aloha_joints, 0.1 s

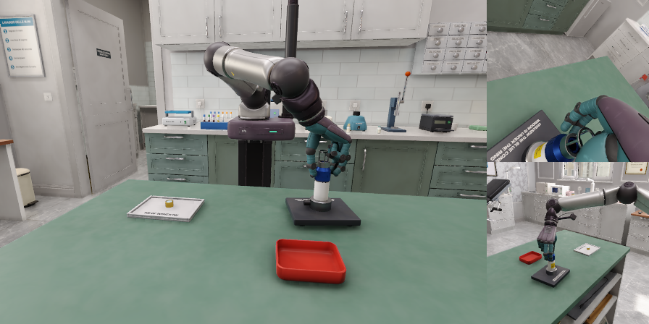R joints 14 73 63 56 -23 75 -89, 606 212 957, 0 0 -100, -43 90 0, 42, tips 15 18 124, 24 75 125, 7 75 125, -10 42 58, -21 40 52. Torso joints 718. Camera 1222 88 1131, -96 -11 -25, -11 99 1
[0.245, 1.272, 1.098, 0.983, -0.396, 1.310, -1.561, 0.43, 0.015, 0.018, 0.124, 0.024, 0.075, 0.125, 0.007, 0.075, 0.125, -0.010, 0.042, 0.058, -0.021, 0.040, 0.052, 0.718]

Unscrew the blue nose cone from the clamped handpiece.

[0.362, 1.133, 1.026, 1.281, -0.347, 0.868, -1.146, 0.47, 0.015, 0.016, 0.124, 0.024, 0.076, 0.125, 0.007, 0.076, 0.125, -0.010, 0.040, 0.062, -0.022, 0.039, 0.056, 0.718]
